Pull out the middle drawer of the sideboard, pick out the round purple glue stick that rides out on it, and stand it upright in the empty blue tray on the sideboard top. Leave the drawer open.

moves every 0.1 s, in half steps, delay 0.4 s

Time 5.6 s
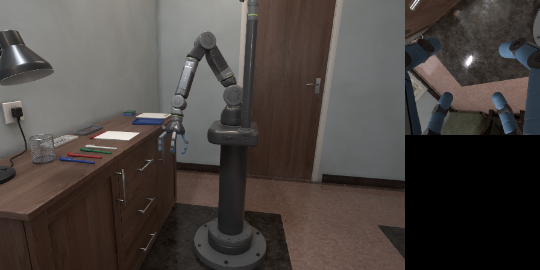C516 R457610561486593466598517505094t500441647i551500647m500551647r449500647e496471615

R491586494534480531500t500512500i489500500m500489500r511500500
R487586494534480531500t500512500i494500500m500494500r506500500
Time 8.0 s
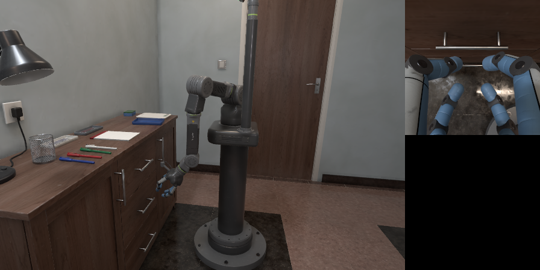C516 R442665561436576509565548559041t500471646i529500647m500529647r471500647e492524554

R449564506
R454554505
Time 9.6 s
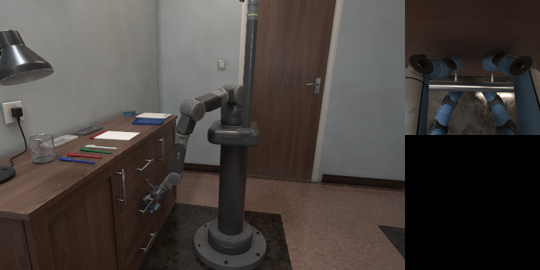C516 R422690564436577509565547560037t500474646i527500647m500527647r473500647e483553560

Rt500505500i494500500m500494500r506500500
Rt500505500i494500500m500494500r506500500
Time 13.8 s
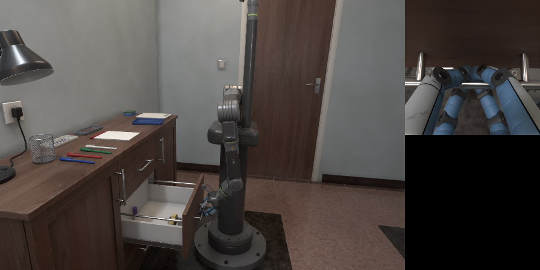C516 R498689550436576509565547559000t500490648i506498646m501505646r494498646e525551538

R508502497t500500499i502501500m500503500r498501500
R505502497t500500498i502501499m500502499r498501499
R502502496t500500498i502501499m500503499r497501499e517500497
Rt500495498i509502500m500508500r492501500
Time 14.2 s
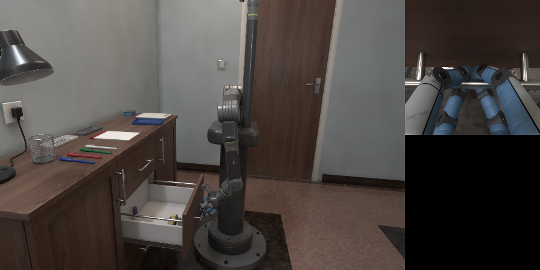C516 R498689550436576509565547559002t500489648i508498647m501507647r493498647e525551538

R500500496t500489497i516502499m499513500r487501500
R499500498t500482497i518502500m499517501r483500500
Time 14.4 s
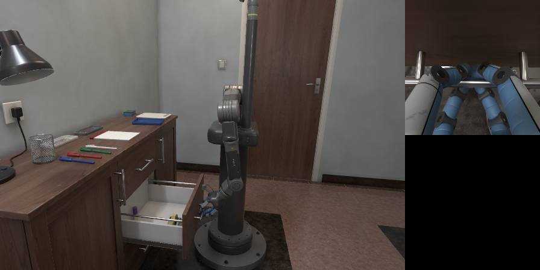C516 R498689550436577509565547559006t500487649i510498647m501509647r491499647e525551538

Rt500483498i515501500m500516500r484500500
R497500502t500492501i509500501
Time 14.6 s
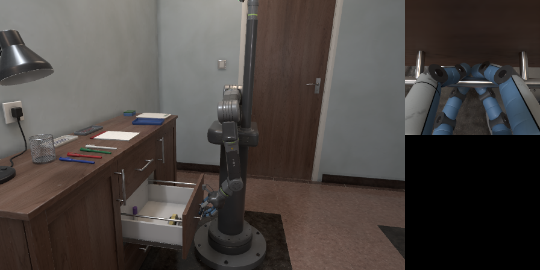C516 R498690550436577509565547560010t500485648i511498646m501511646r489499646e527551538

R498498501m500506500
R506488499t500502501e488492500
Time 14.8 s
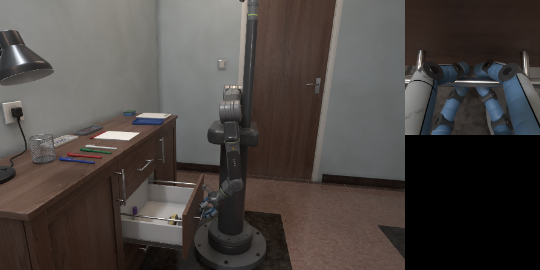C516 R498690549436577509565547560024t500478646i520500646m500518646r482500646e527551538

R517474497498500501500e490480499
R530456495497504502500t500501500
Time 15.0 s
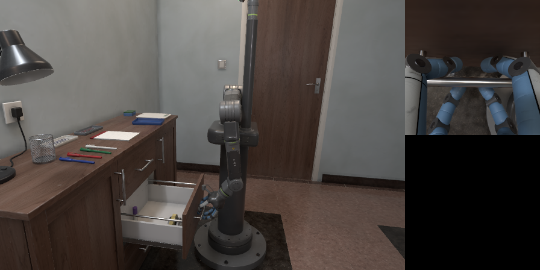C516 R498690549436577509565547560041t500469645i528500646m500526646r474500646e527551538

R535438495492506503500
R531422493486514504500
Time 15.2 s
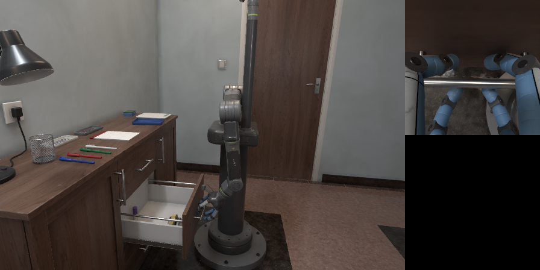C516 R498690549436577509565547560049t500467646i532500647m500531646r469500646e527551538

R519410493480522506500
R507406493474530507500
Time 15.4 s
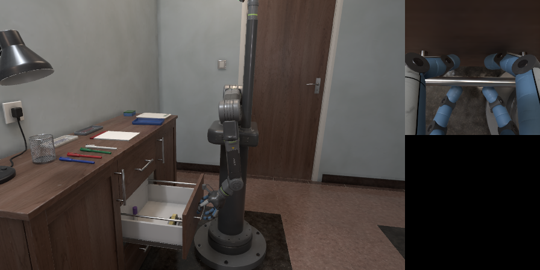C516 R499688549436577509565547560048t500467646i532500647m500532646r468500646e526550538

R499406494470534509500
R495408496469536510500
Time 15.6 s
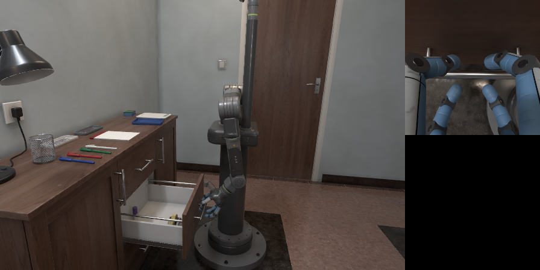C516 R502682549436576508566549557048t500468646i532500647m500532646r468500646e527543537

R494408494469536510500e506416513
R490410495469536510500e512416516
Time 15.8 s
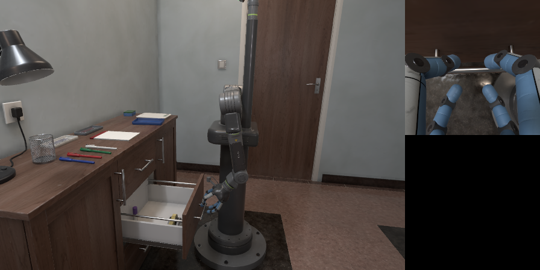C516 R504675548435576508568553550048t500468646i532500647m500532646r468500646e527536537

R485414495467534511500e513420518
R470424498467534511500e501430521
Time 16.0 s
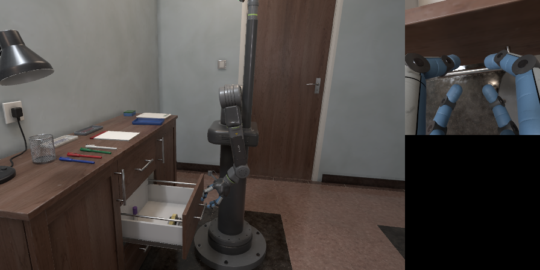C516 R504669548435575507571557541048t500468646i532500647m500532646r468500646e526532538

R456436497469534510500e500440519
R432452498469536510500e499454517
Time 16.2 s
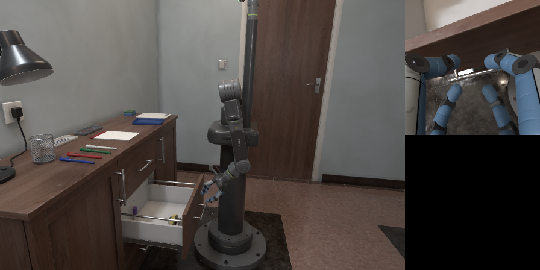C516 R503661547433574507573563528048t500468646i532500647m500532646r468500646e526525539

R416468498468536509500e499466513
R395482502469536510500e501484506
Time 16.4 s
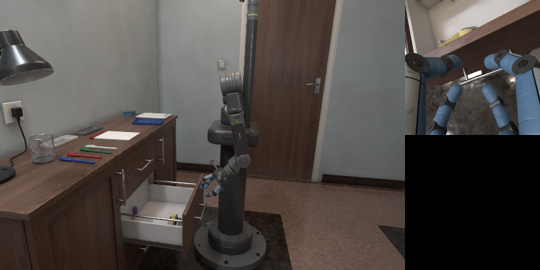C516 R502654547432573507573567515048t500468646i532500647m500532646r468500646e527518540

R382496503468534509500e498500501
R369504502469534510500e492516495
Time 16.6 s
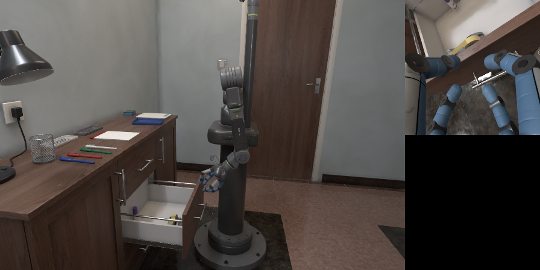C516 R498647547430571507571570498048t500468646i532500647m500532646r468500646e527511542

R363512503467534511500e472528494
R361524504469534510500e450540496
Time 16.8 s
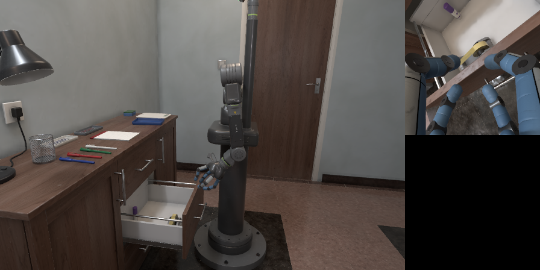C516 R493645546429570508569571487048t500468646i532500647m500532646r468500646e527510543

R362536506469532510500e433552499
R368554505472530508500e426568499
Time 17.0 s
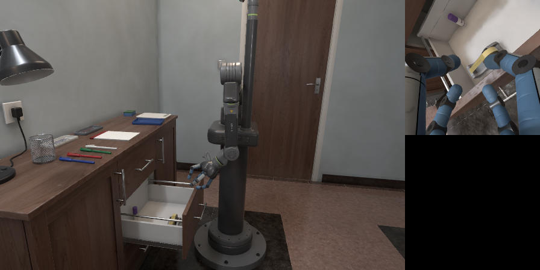C516 R484644547428569509565571474048t500468646i532500647m500532646r468500646e527509543

R376566505474528507500e426580502
R388580506475524506500
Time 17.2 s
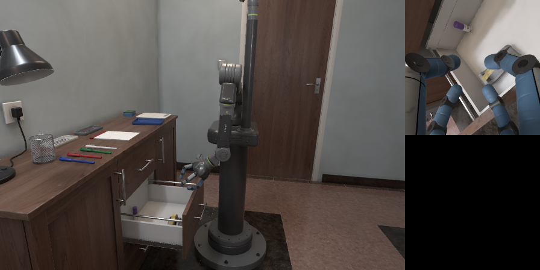C516 R472644547427568510560570461048t500468646i532500647m500532646r468500646e526511543

R400586506478522507500
R413586508482518504500
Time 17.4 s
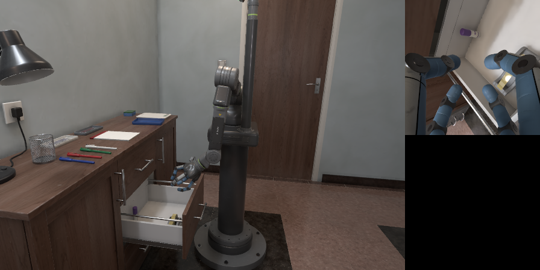C516 R461647547426567511554568450048t500468646i532500647m500532646r468500646e521515543

R423582506484516505500
R437572504488512503500
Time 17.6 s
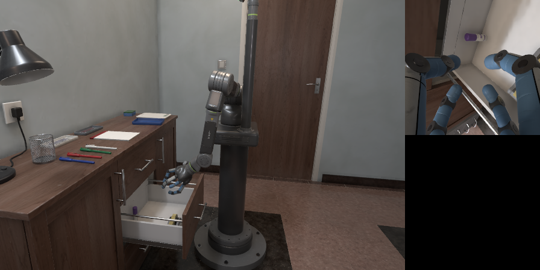C516 R450652548426566512548565440048t500468646i532500647m500532646r468500646e514521543

R446564503488510503500
R456550502489508502500
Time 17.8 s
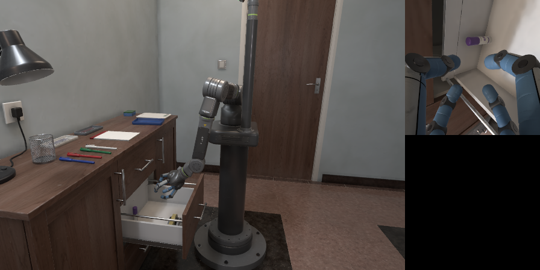C516 R441659548425565513542561433048t500468646i532500647m500532646r468500646e509529543

R463540502492508503500
R477526500
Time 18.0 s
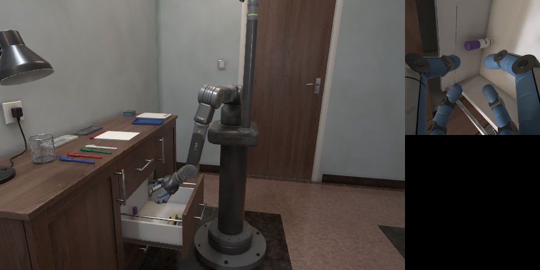C516 R433668549425565514537558427048t500468646i532500647m500532646r468500646e502540545

hold
R498504501
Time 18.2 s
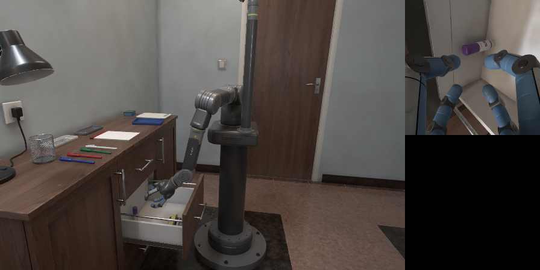C516 R430672549425564514535557425048t500468646i532500647m500532646r468500646e501543546

hold
hold
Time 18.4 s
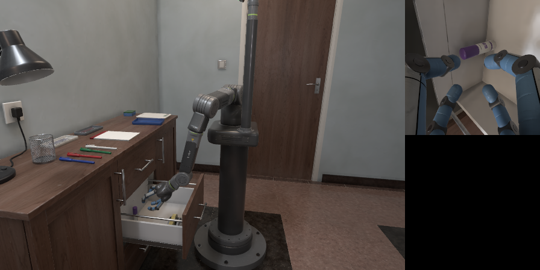C516 R426676550425564514532555423048t500468646i532500647m500532646r468500646e498549548

R487504501
R473510503
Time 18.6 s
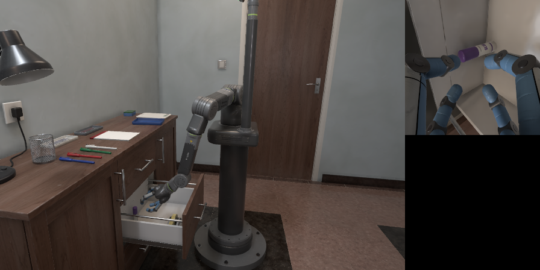C516 R425677550425564515531554422048t500468646i532500647m500532646r468500646e498549548

R454520505
R443526507
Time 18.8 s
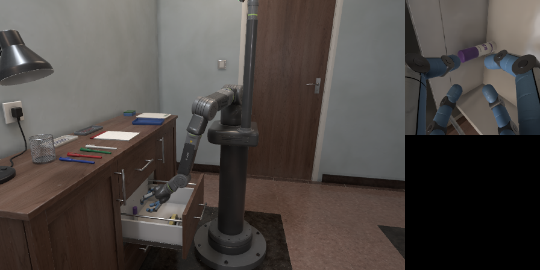C516 R425677550425564514531554422048t500468646i532500647m500532646r468500646e498549548

R440534509
R446540508
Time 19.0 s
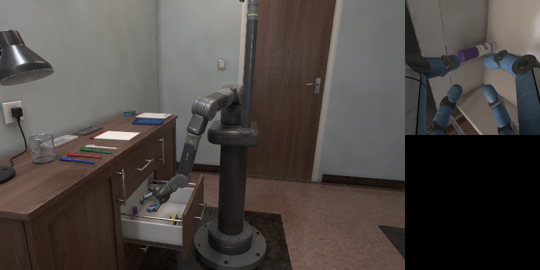C516 R424677550425564514531554422048t500468646i532500647m500532646r468500646e498549548

R458546508
R468544506
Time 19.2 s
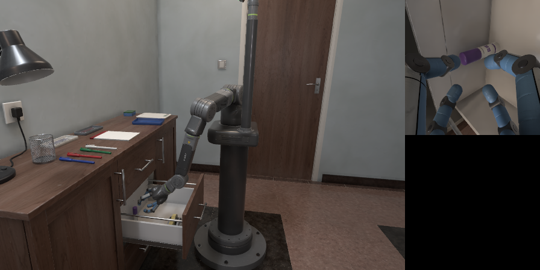C516 R420679550425564515531554422048t500468646i532500647m500532646r468500646e497551550

R477538505
R485528502
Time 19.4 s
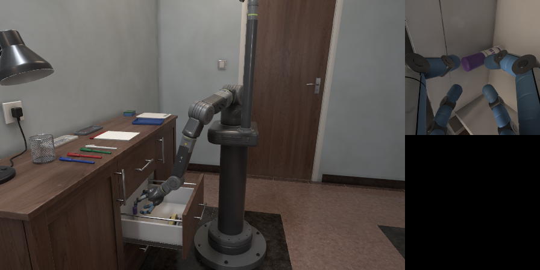C516 R414683551425564515531555422048t500468646i532500647m500532646r468500646e493557553

R492518503
hold
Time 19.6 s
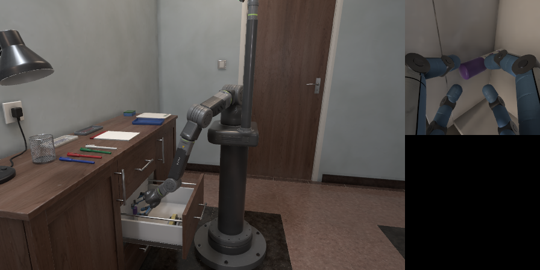C516 R411686552425564515531555422048t500468646i532500647m500532646r468500646e492562556

hold
R499500498
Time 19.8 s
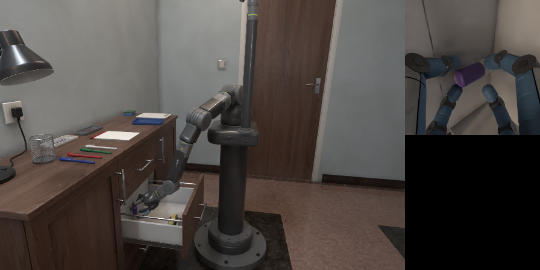C516 R410689552425564515531555422048t500468646i532500647m500532646r468500646e491565558

hold
hold
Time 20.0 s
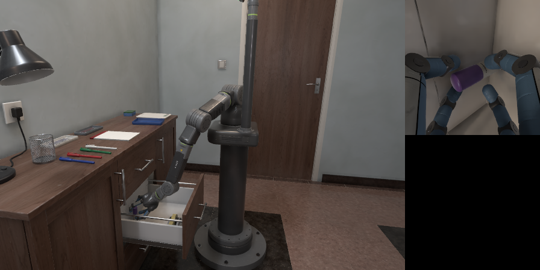C516 R409690552425564515531555422048t500468646i532500647m500532646r468500646e491566558

Rt500504500i495500500m500496500r505500500
hold
Rt500504500i495500500m500496500
Rt500504500i495500500m500496500r505500500
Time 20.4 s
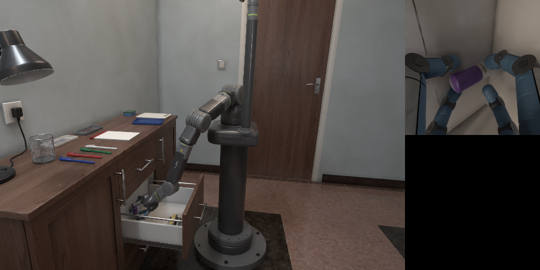C516 R409690552425564514531554422048t500468646i532500647m500532646r468500646e491567558

Rt500504500i495500500m500496500r505500500
Rt500504500i495500500m500496500r505500500
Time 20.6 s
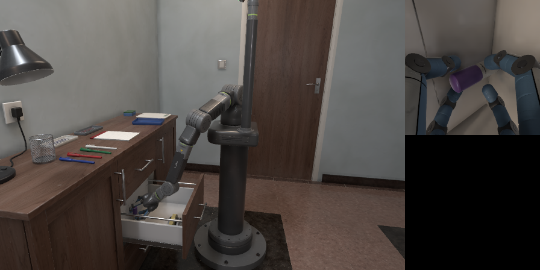C516 R409690552425564514531554422044t500470646i530500647m500530646r470500647e491567558

Rt500504500i494500500m500496500r505500500
Rt500499500i494500500m500496500r501500500
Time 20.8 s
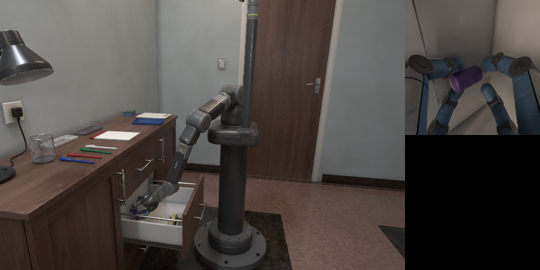C516 R409690552425564514531554422040t500472646i527500647m500528646r473500646e491567558

Ri499500499m500496500
Ri500500499m500496500r500500499
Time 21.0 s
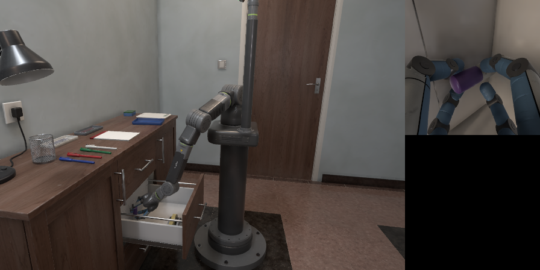C516 R409690552425564514531554422035t500475646i524500647m500526646r475500647e491567558

Rm500495500
Rt500503499i494500498m500497498r506500498
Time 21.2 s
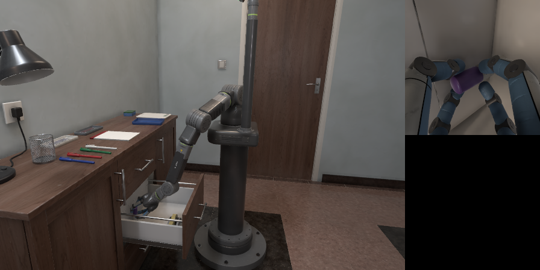C516 R409690552425564514531554422031t500476647i522500647m500523646r476500647e491567558

Rt500508497i487500495m500490495r513500495
Rt500512495i481500491m500484491r519500492
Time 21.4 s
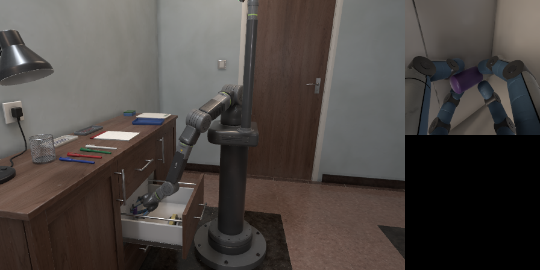C516 R409690552425564514531554422031t500474646i522500647m500521647r476500647e491567558

Rt500512495i481500491m500483492r519500491
Ri482501491m501485492
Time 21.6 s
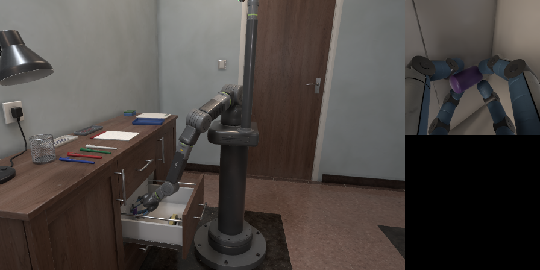C516 R409690552425564514531554422029t500474646i521500647m500520647r476500647e491567558

Ri483502491m501486493r518499491
hold
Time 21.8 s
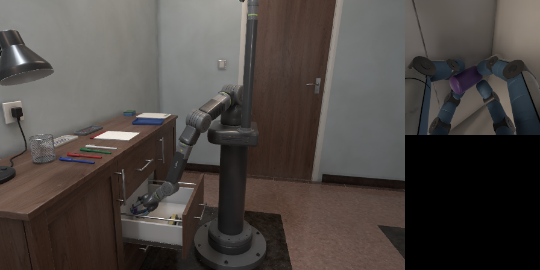C516 R409690552425564514531554422026t500476646i519499646m500518645r478500646e491567558

Rr517498491
hold
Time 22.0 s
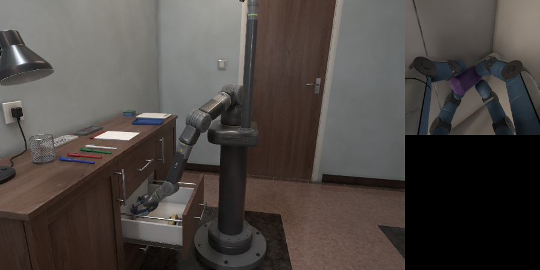C516 R409690552425564514531554422024t500477645i518499646m500517645r479501646e491566558

R500498500
R509490499
R519478497
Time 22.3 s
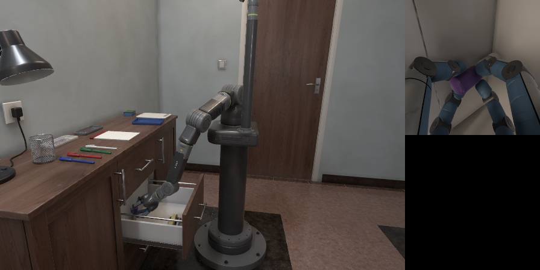C516 R409690552425564514532554422024t500477645i518499646m500517645r479501646e491566558

R538464493i483503491r517496492
R558458487m499487494r516496493
R580450485
